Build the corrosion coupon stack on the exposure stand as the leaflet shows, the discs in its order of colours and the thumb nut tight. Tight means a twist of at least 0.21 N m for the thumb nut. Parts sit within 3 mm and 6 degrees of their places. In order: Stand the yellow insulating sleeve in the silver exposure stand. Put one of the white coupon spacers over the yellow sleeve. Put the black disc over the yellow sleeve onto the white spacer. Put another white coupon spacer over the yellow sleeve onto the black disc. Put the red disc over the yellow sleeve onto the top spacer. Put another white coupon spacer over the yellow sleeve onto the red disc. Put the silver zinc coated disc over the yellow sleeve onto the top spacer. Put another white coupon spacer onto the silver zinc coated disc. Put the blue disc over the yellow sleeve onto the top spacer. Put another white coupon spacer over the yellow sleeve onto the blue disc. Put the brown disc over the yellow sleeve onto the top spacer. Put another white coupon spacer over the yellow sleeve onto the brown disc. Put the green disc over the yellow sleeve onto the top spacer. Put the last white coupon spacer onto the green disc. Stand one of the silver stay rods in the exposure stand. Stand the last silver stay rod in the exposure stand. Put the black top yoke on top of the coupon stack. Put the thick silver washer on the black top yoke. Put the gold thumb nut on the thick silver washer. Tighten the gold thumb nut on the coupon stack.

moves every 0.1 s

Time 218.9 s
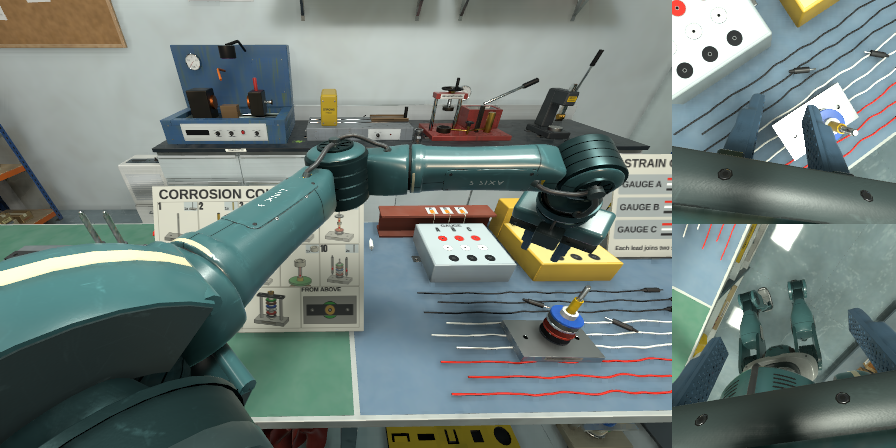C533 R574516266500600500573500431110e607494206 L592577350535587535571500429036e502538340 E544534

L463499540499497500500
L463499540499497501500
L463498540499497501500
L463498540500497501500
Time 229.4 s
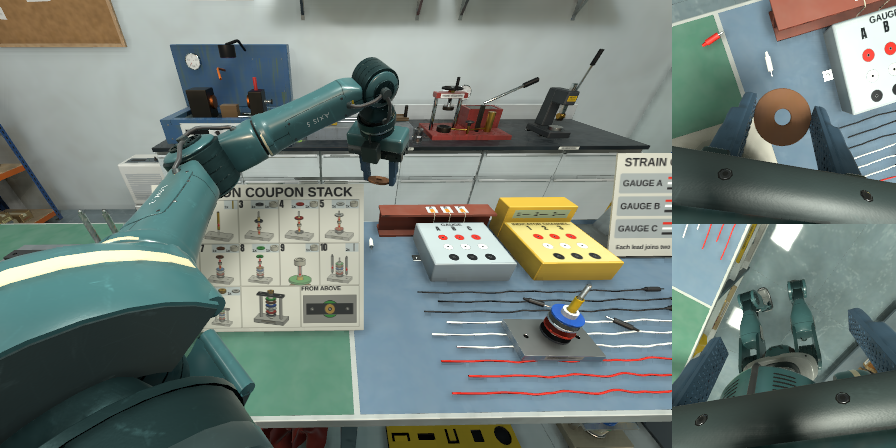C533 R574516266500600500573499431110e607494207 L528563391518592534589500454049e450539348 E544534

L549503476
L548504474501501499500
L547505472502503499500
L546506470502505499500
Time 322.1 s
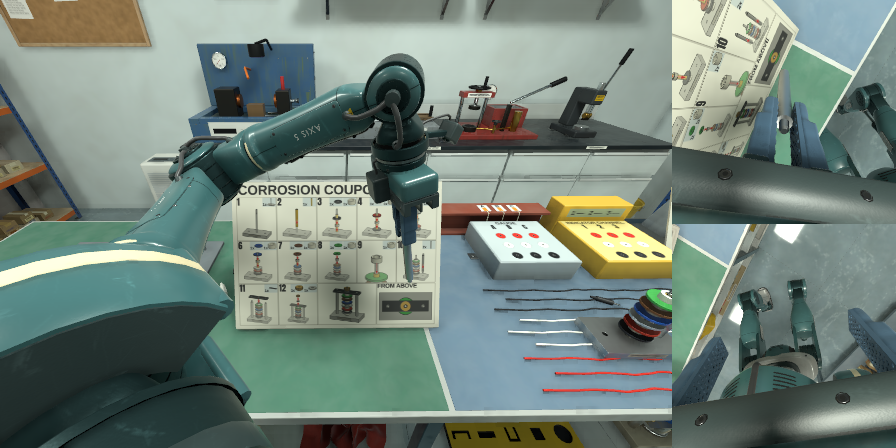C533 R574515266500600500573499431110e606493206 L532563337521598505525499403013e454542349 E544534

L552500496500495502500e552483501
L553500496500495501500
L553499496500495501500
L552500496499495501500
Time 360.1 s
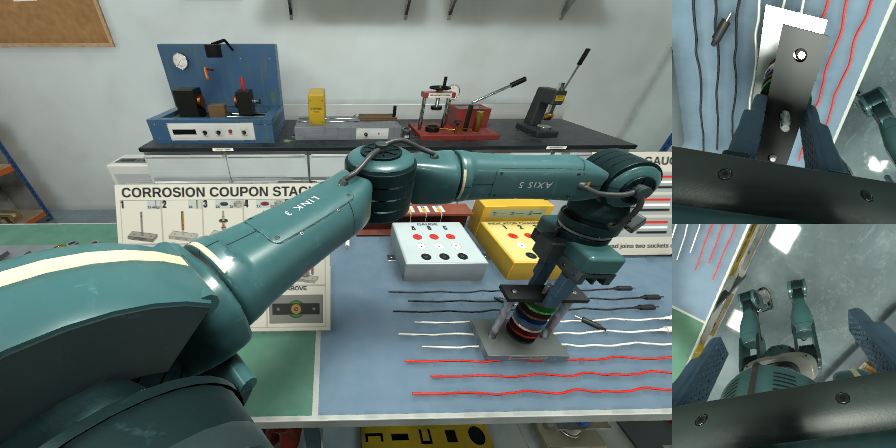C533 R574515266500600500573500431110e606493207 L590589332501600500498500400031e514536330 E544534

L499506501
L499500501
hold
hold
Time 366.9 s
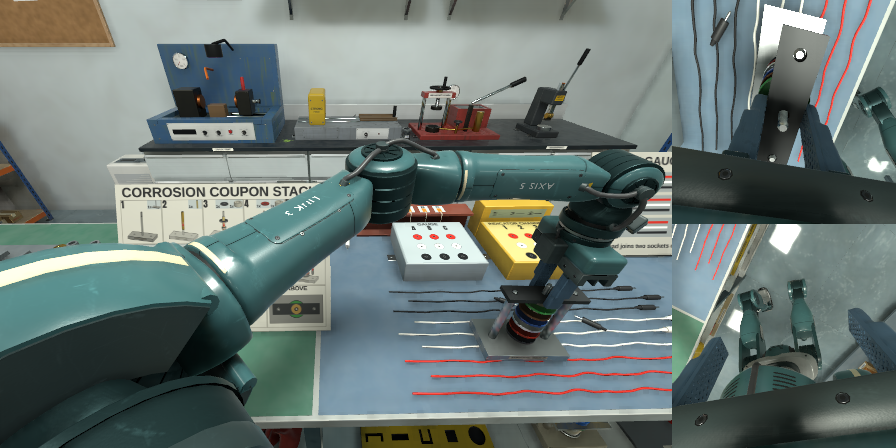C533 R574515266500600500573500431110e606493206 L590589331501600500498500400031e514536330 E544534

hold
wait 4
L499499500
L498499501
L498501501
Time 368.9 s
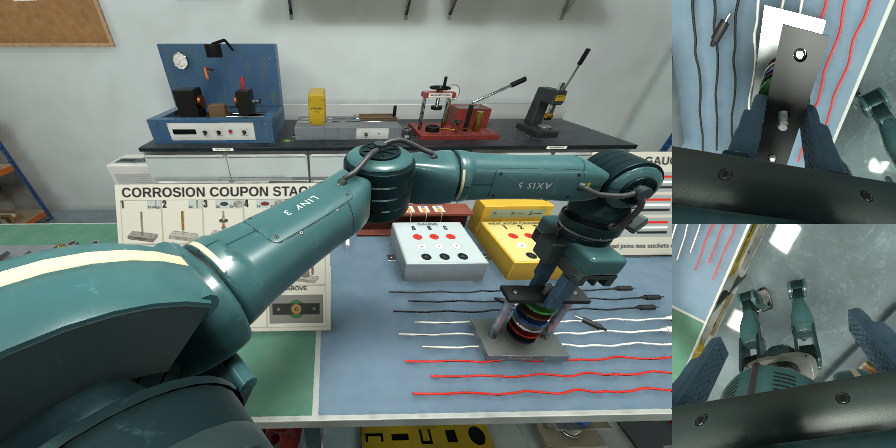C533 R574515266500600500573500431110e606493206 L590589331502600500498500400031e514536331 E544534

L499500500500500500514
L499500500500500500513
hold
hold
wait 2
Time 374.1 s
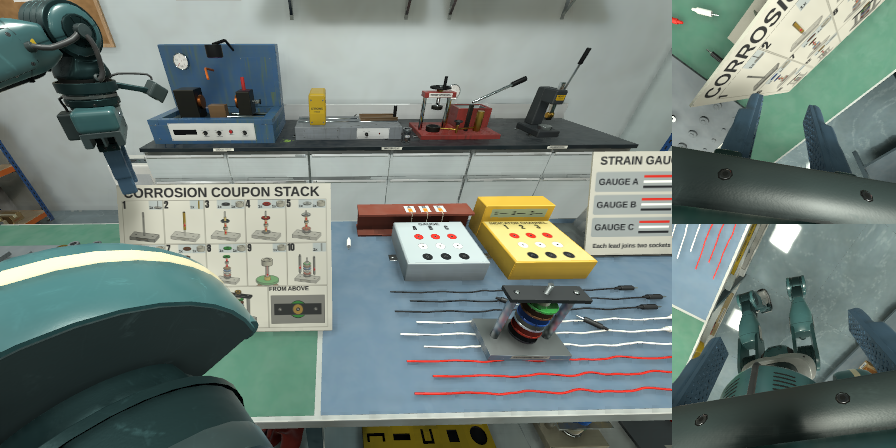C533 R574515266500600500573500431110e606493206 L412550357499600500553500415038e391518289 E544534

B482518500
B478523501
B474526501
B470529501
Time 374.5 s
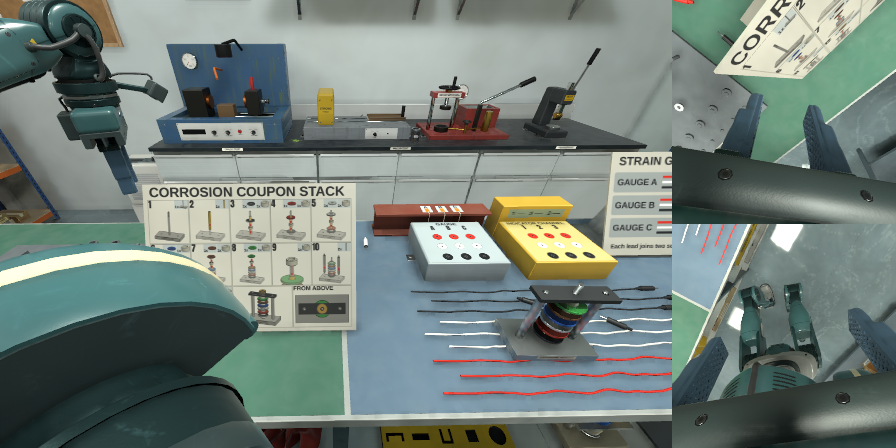C533 R574515266500600500573500431110e606493206 L412551356499600500553500415038e391518289 E544534

B467531500
B465534500
B464535501
B463536501
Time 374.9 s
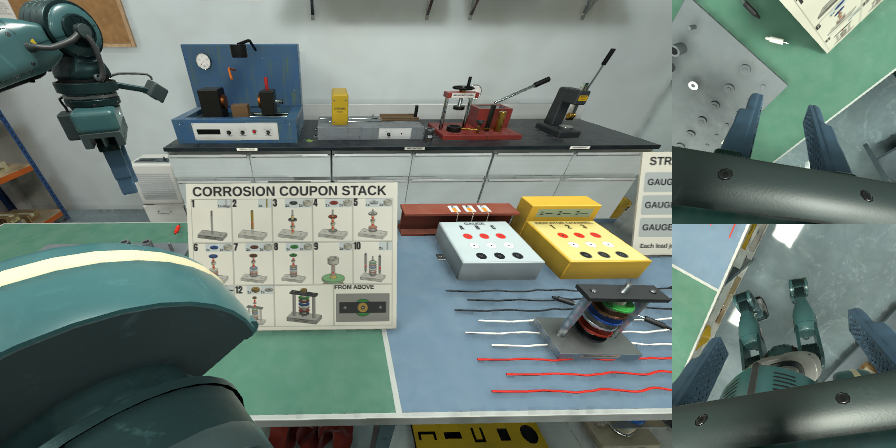C533 R574515266500600500573500431110e606493206 L413551357499600500553500415038e391518289 E544534

B464535501
B465535501
B466533501
B469530500
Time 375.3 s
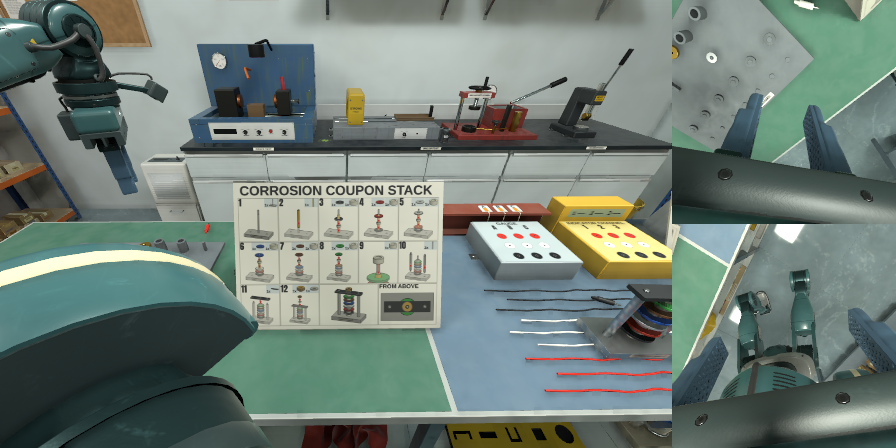C533 R574515266500600500573499431110e606493206 L413551357499600500553500415038e391518289 E544534

B472527500
B476523501
B480519501
B485514500
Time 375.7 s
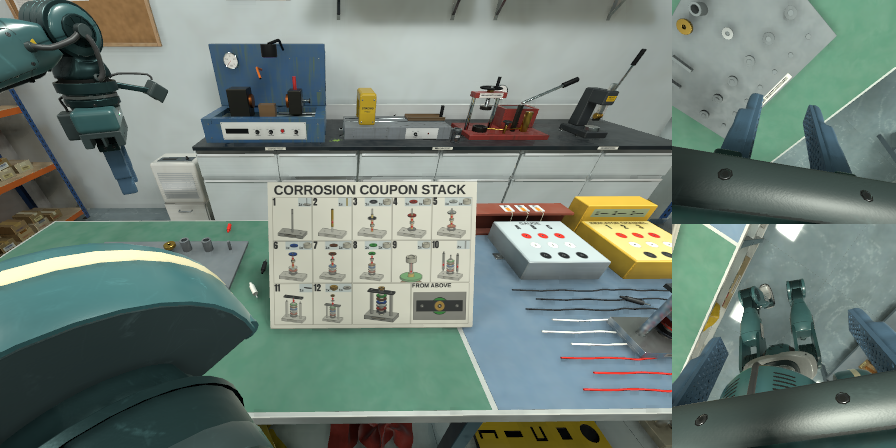C533 R574515266500600500573499431110e606493206 L413551357499600500553500415038e391519289 E544534

B490510500
hold
hold
hold
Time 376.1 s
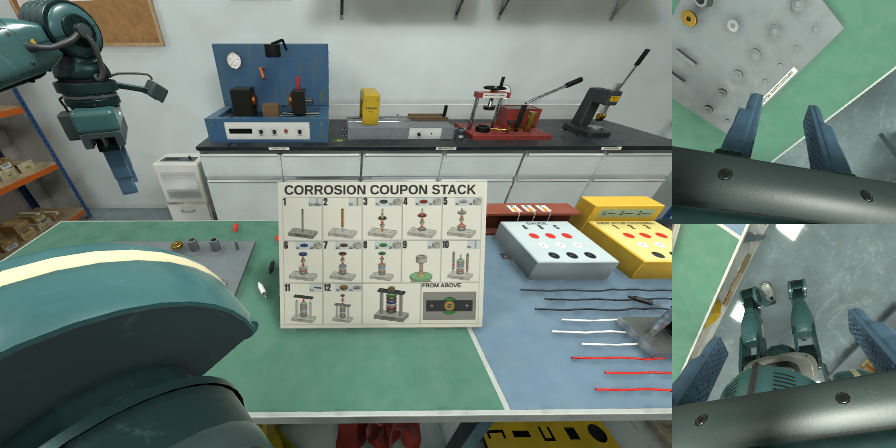C533 R574515266500600500573499431110e606493206 L413551357499600500553500415038e391519289 E544534

hold
hold
hold
hold
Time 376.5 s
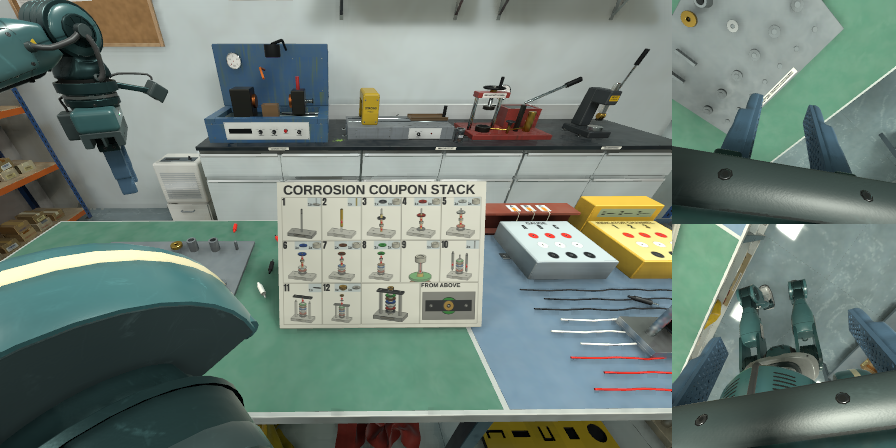C533 R574515266500600500573500431110e606493206 L413551357499600500553500415038e391518289 E544534

L500493501e503491500
L498488503e506483500
L496493509e507483502
L493504516e507486507
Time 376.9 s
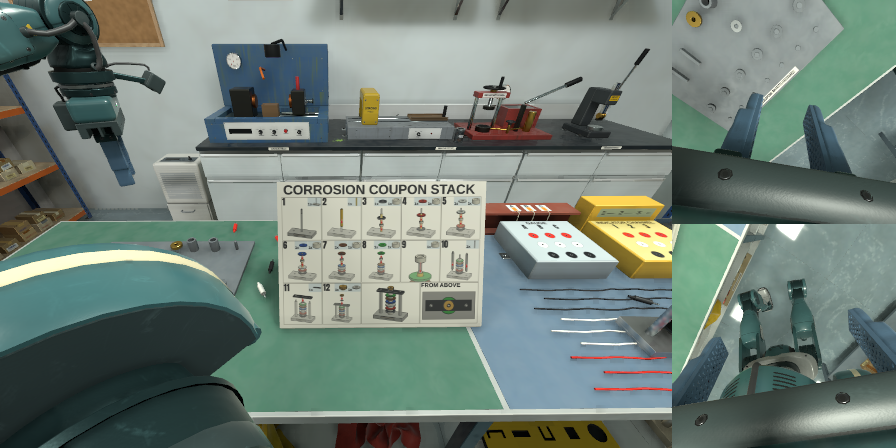C533 R574515266500600500573500431110e606493206 L412547359499600500553500415038e393513289 E544534

L489516524e509487512
L486525529e507496518
L484531532
L484535533
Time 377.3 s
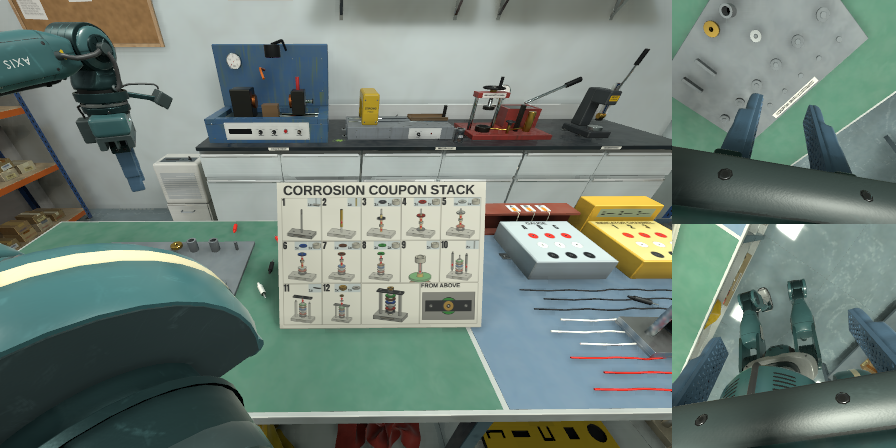C533 R574515266500600500573500431110e606493206 L406557371499600500553500415038e396512297 E544534

L486539529
L489543524501501499500
L491546517
L494548512500500500500
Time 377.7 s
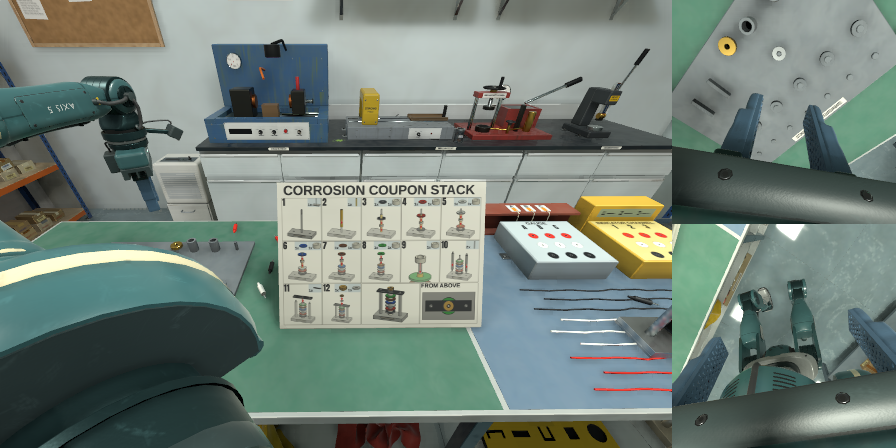C533 R574515266500600500573500431110e606493206 L400576381500600500552500415038e397519306 E544534

L497550507
L499550502
L500547500
L500542500
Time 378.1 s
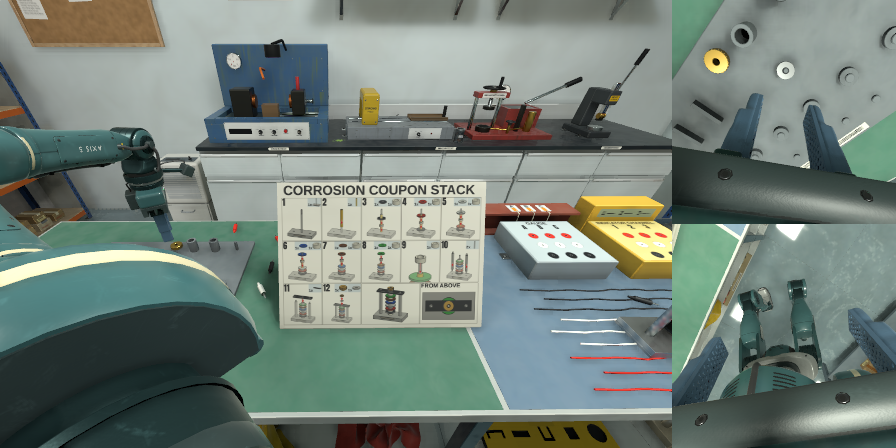C533 R574515266500600500573500431110e606493206 L400598383500600500552500415038e398524311 E544534

L500533500
L500522499
L500510499
hold
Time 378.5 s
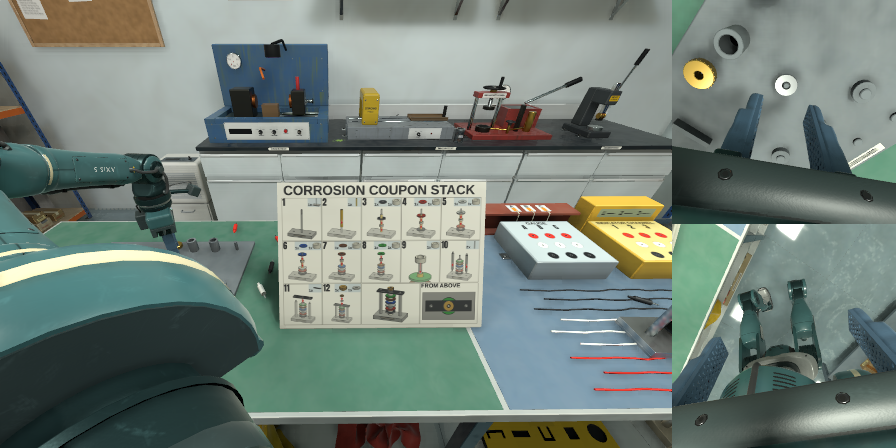C533 R574515266500600500573500431110e606493206 L400608383500600500552500415038e399527313 E544534

hold
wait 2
L502505501
L503512501
L504518502
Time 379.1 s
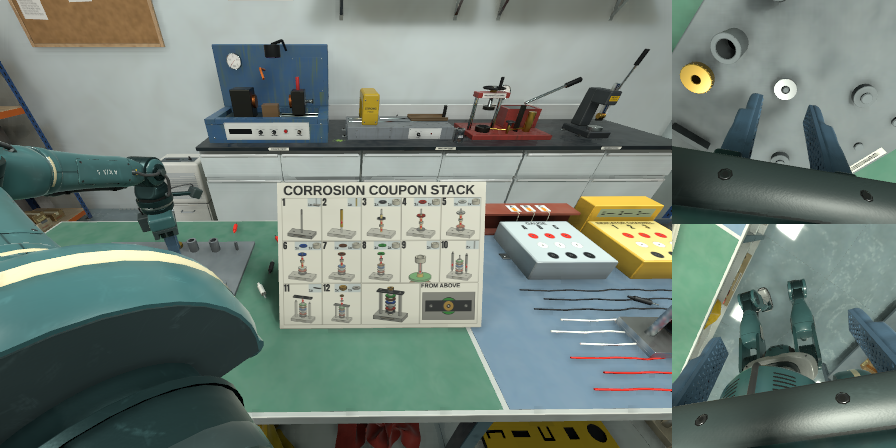C533 R574515266500600500573500431110e606493206 L400611383500600500552500415038e400528314 E544534

L504520502
L502518501
L500514500
L500507500
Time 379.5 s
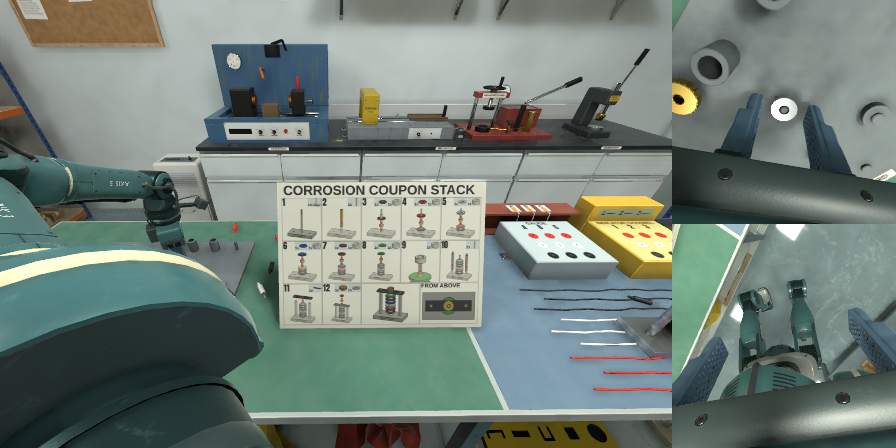C533 R574515266500600500573500431110e606493206 L401619384500600500552500415038e401530317 E544534

hold
hold
L500500500500500500476
hold
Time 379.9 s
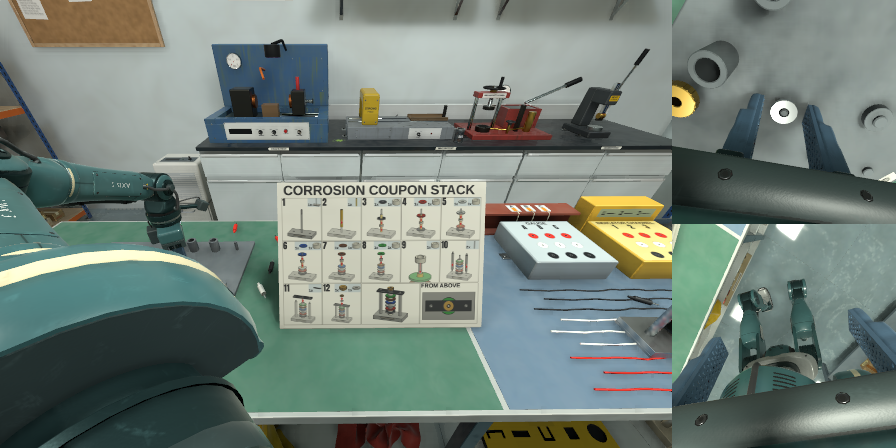C533 R574515266500600500573500431110e606493206 L401619384500600500552500415032e401531317 E544534

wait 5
L500500500500500500490
hold
hold
hold
hold
L500492500
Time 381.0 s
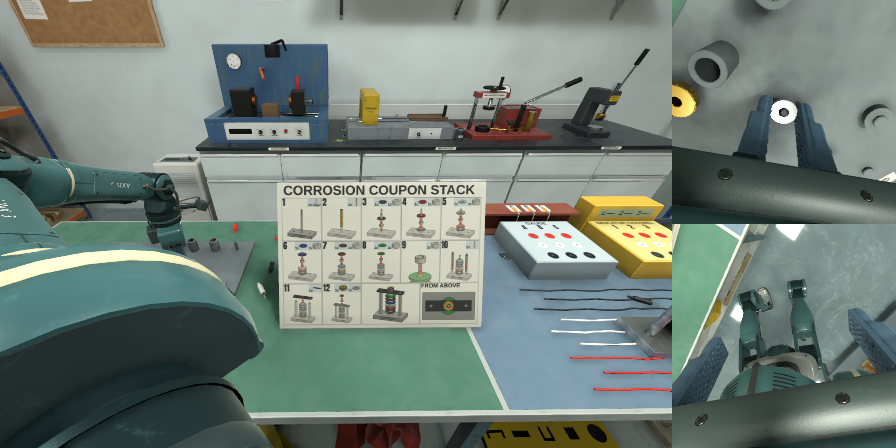C533 R574515266500600500573500431110e606493206 L401619384500600500552500415022e401531317 E544534

L500481500e495498492
L500468500e494493489
L502459499500501500500e495487488
L510457495500503501500e495486488
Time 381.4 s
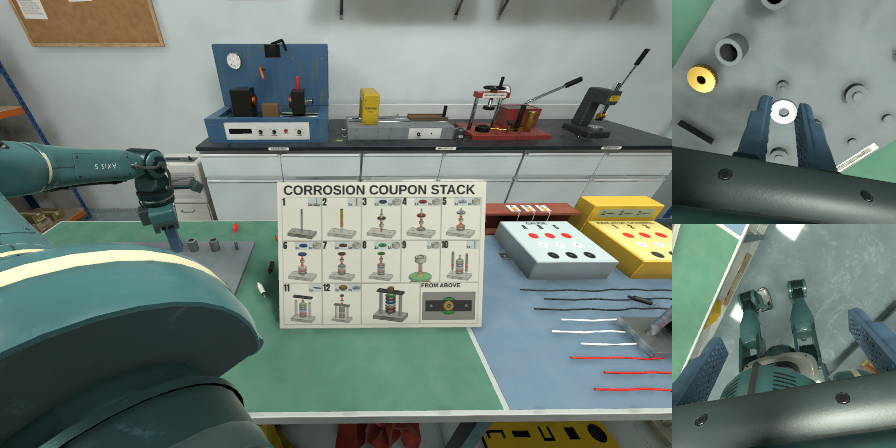C533 R574515266500600500573500431110e606493206 L402603383500600500551500414022e399527312 E544534

L519460489499505502500
L529466483498508502500
L536472479498510503500
L540475477498511504500
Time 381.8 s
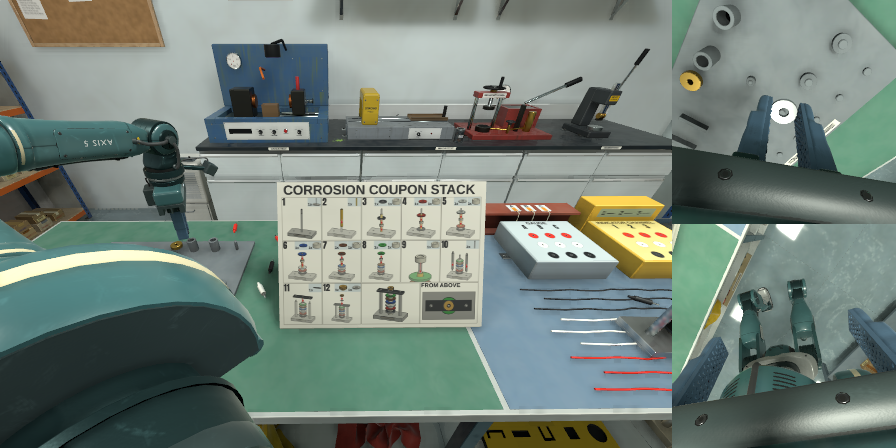C533 R574515266500600500573499431110e606493206 L416589376495600499540501408022e397520306 E544534

L540476476498511503500
L541477476498511503500
L542478477498510503500e501500502
L543481478498508501500
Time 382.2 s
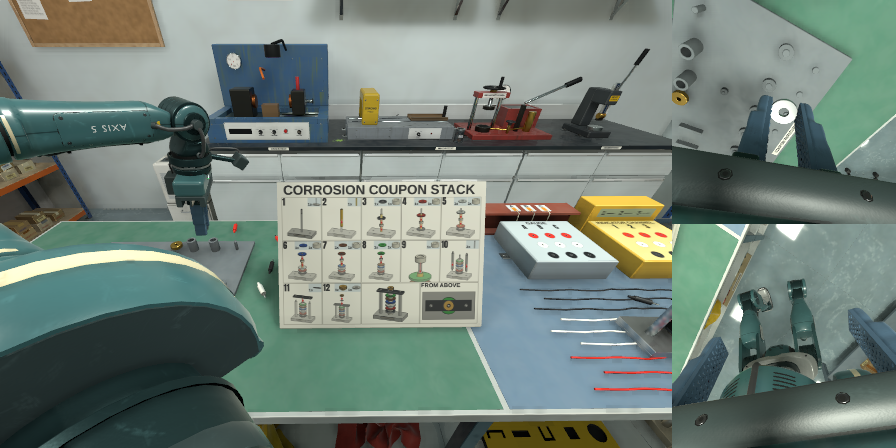C533 R574515266500600500573499431110e606493206 L434578365489599498525501403022e397517305 E544534

L545483479499506499500
L547485479500504498500
L549488479500503497500
L550491480500500496500
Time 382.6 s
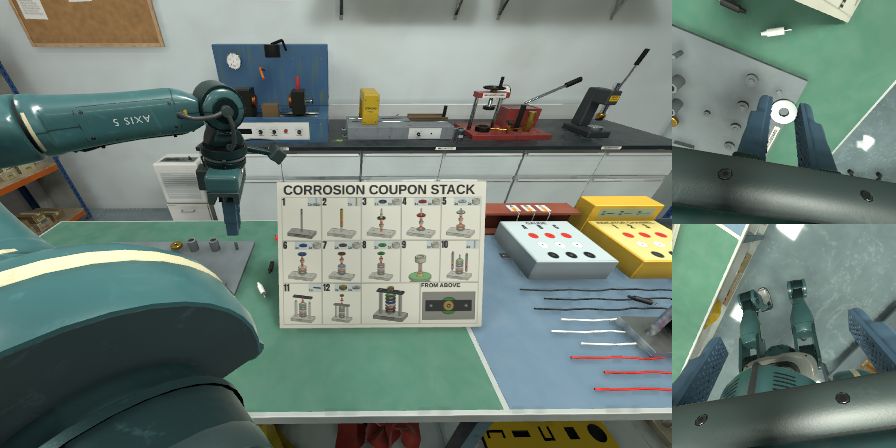C533 R574515266500600500573499431110e606493206 L455572356492600499519501402022e399520310 E544534

L551493482501498494500
L552496483501496492500
L553498484502494491500
L553500485502492491500
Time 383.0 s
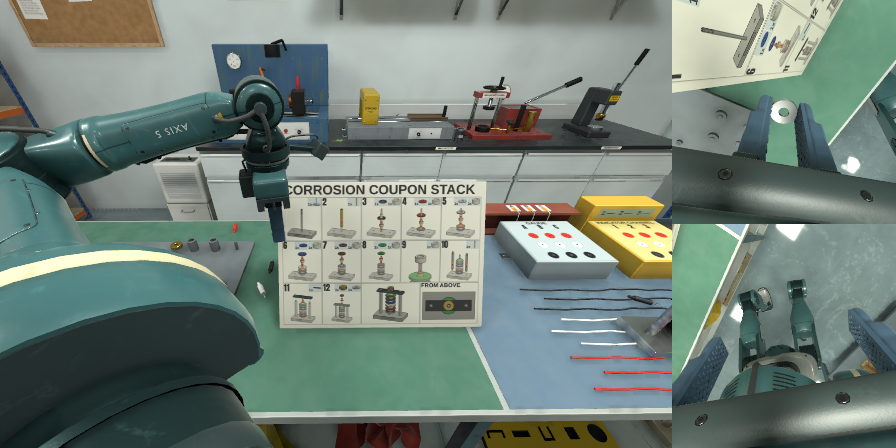C533 R574515266500600500573499431110e606493206 L479570348504600502526501404022e406532323 E544534

L554501485502491491500e538554539
L554501486503491491500e545546534
L554500488503491492500e548531529
L553500490502490496500e553516527
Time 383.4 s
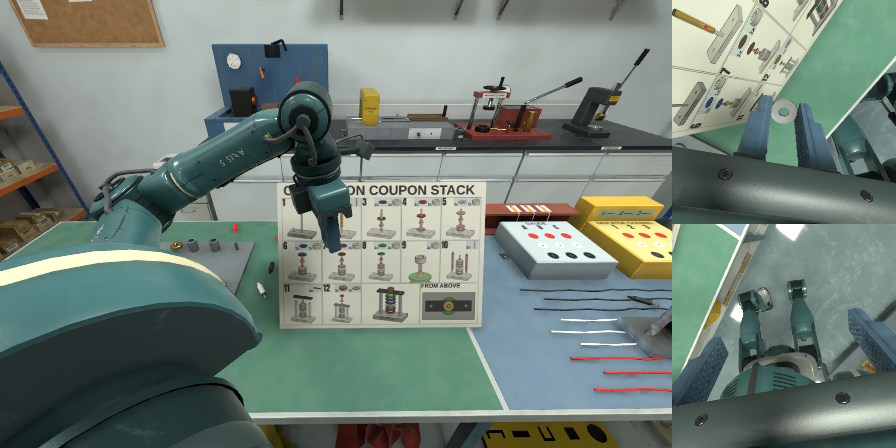C533 R574515266500600500573499431110e606493206 L502571343515599506540500408022e425552339 E544534

L552499493501489499500e556503524
L547498497499489502500e552494519
L540499499498491503500e545489513
L528499500498493503500e529489508
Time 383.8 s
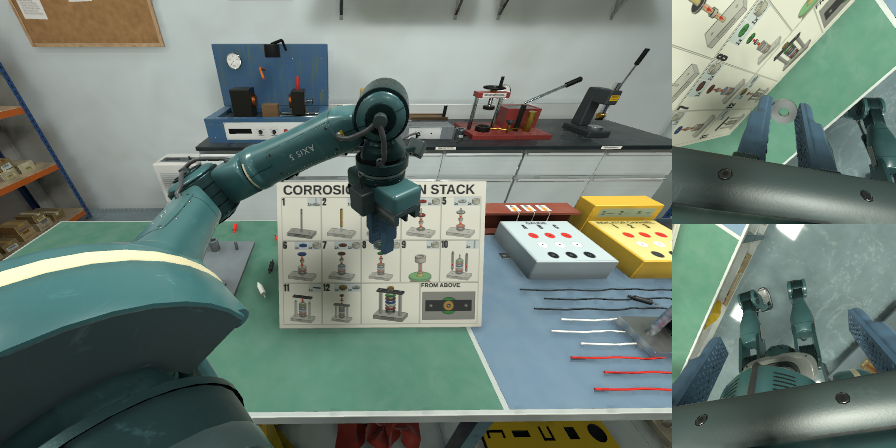C533 R574515266500600500573500431110e606493206 L522570341510599507553500415022e448550348 E544534

L519499501498495503500e521488504
L520499501497495503500e523486503
Re500499500 L528499500497494504500e529481503
Re498501500 L539501498496493505500e539478502
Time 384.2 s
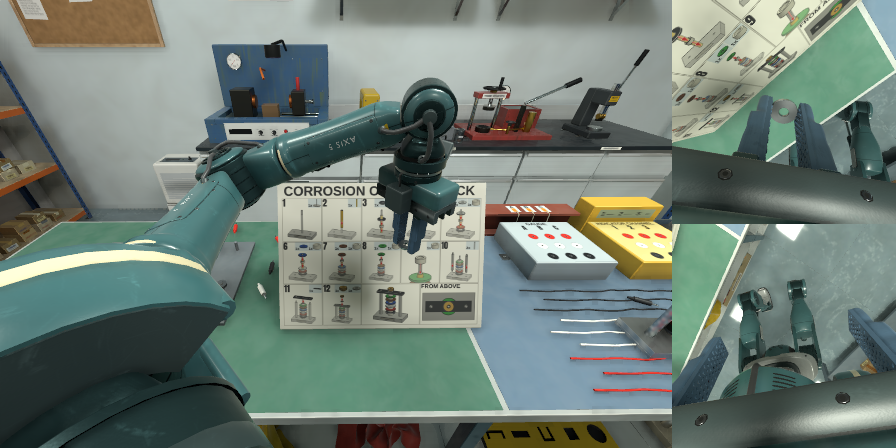C533 R574516266500600500573499431110e606493206 L533570341503600503560500420022e460544349 E544534

L548501496496492505500e547474498
L551502493498493503500e547473494
L552503491499495501500e547477490
L551505488500497500500
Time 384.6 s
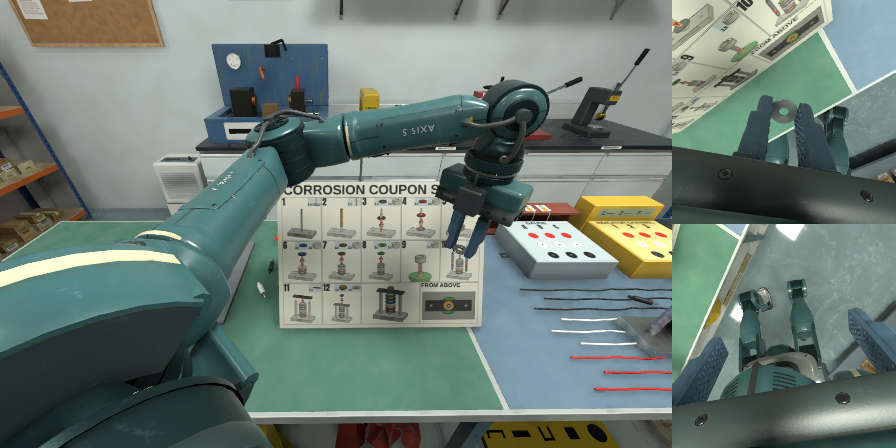C533 R574515266500600500573499431110e606493206 L555570338498600499568501426022e481532347 E544534

L551507486501498499500
L552508485501498498500
L551508485
L549509486
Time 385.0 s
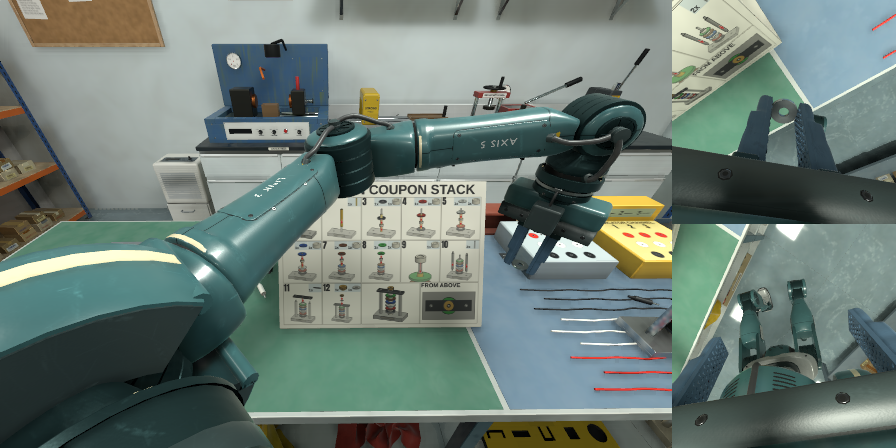C533 R574515266500600500573499431110e606493206 L578573332499600500569501428022e502532338 E544534

L545510487500499499500
L534509490
L522507493
L511504497
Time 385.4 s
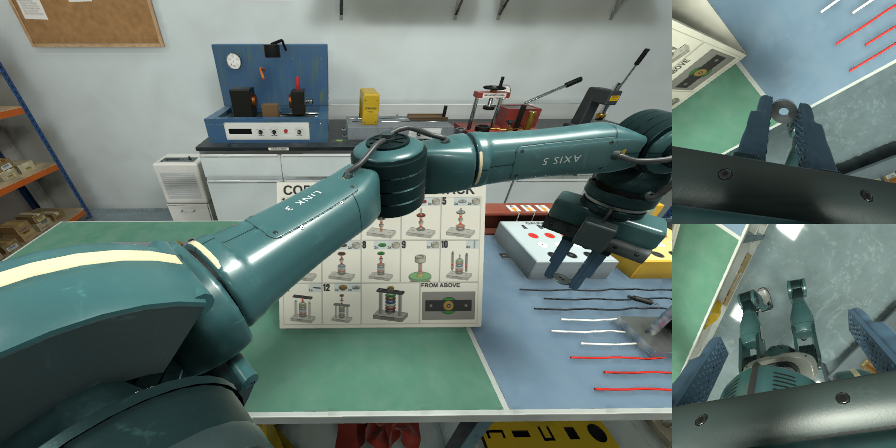C533 R574515266500600500573499431110e606493206 L591577329499600500570501429022e517533328 E544534

hold
hold
hold
B501499500
B505495500
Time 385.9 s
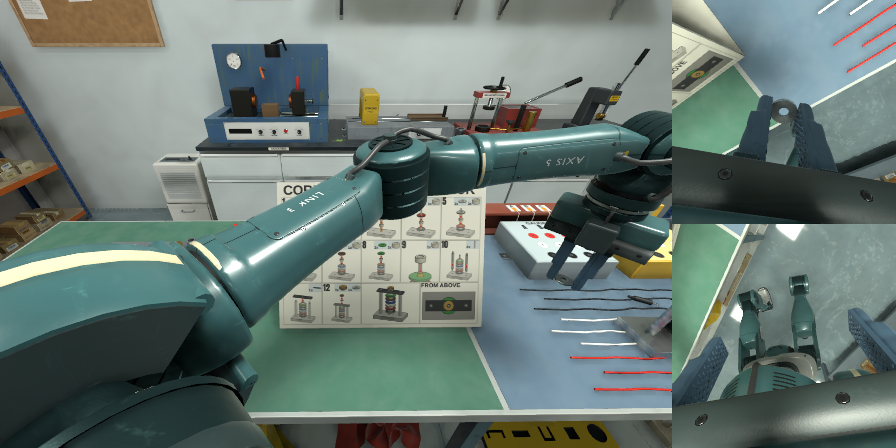C533 R574515266500600500573499431110e606493206 L592577329500600500570500429022e518533327 E544534

B511490500
B516484500
B520479500
B525475499
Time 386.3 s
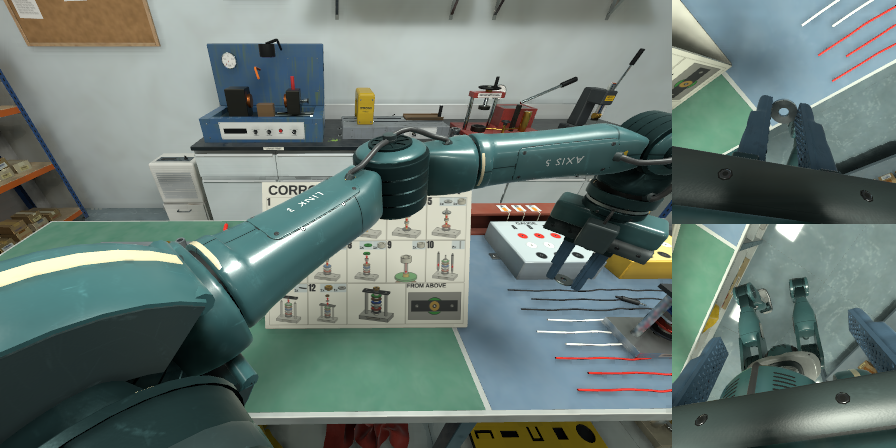C533 R574515266500600500573499431110e606493206 L592577329500600500570500429022e518533327 E544534

B528472499
B531469500
B534467500
B536465499
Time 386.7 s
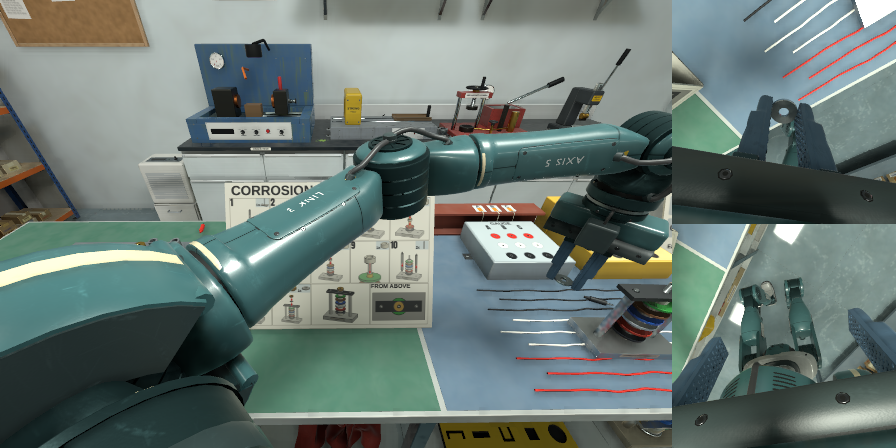C533 R574515266500600500573499431110e606493206 L592577329500600500570500429022e518533327 E544534

B536464499
B536464500
B535466500
B533468500
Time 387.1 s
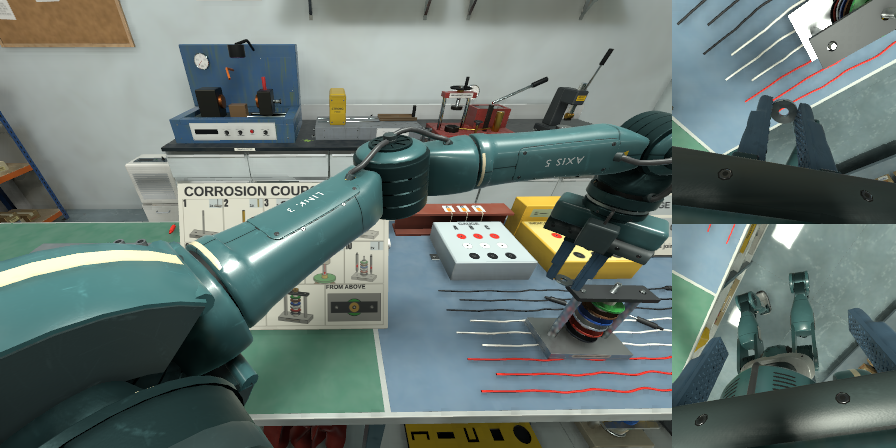C533 R574515266500600500573500431110e606493206 L591577329499600500570500429022e517533327 E544534

B530470499
B527472499
B524476500
B520481500
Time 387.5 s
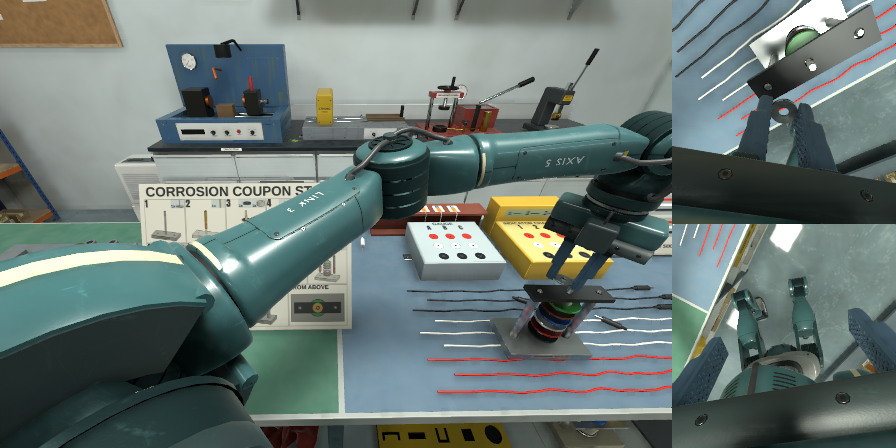C533 R574515266500600500573500431110e606493206 L591577329499600500570500429022e517533327 E544534

B514486500
B509491500
B504496500
hold
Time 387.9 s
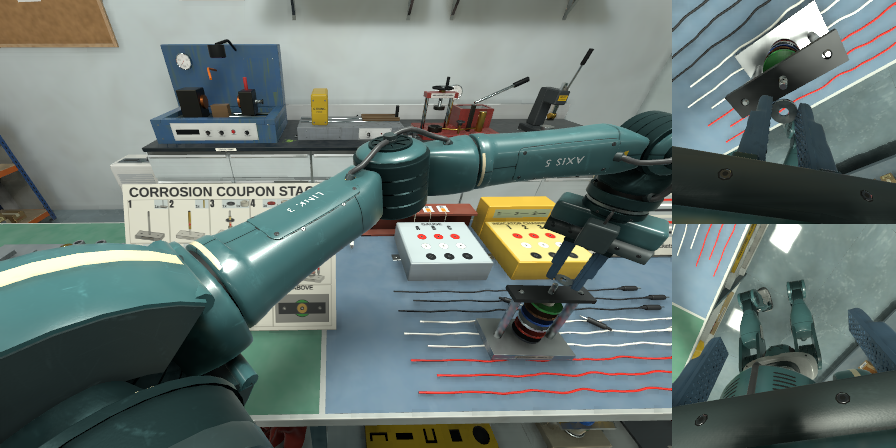C533 R574515266500600500573500431110e606493206 L591577329499600500570500429022e517533327 E544534

hold
hold
hold
L503504503
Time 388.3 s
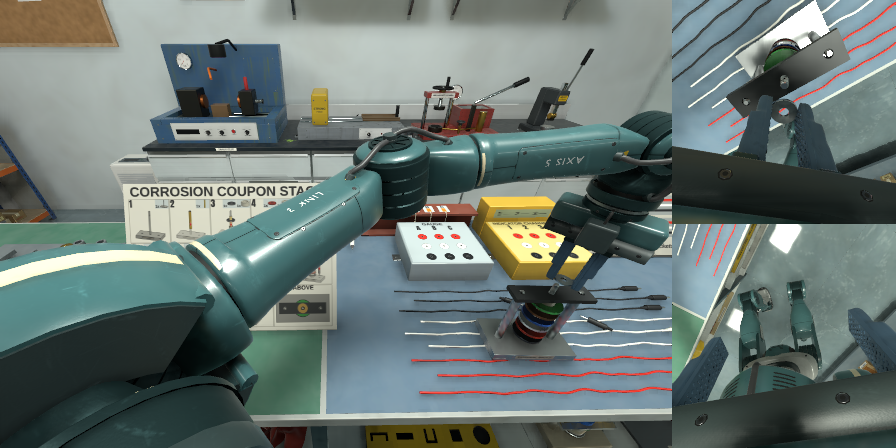C533 R574515266500600500573500431110e606493206 L591577329500600500570500429022e517533327 E544534

L504508506
L504510506
L504509505
L503505503
